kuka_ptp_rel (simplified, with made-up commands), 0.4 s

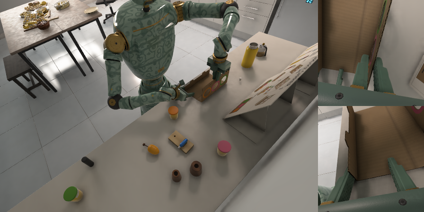R joints 44 36 -52 109 -112 62 -62, 439 -9 17, 1 85 -52, 100 -2 -1, 58. L joints 110 25 -98 90 -115 102 122, 542 100 119, 1 0 -100, 100 -2 1, 11. Torso joints 238. Base. Camera 919 -502 762, -55 30 -78, 62 77 -14

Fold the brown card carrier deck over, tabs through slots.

R: GRIP(57.4)
L: PTP_REL {A1 0.12, A2 2.20, A3 0.14, A4 7.19, A5 -5.31, A6 -3.37, A7 6.98}
L: GRIP(0.0)
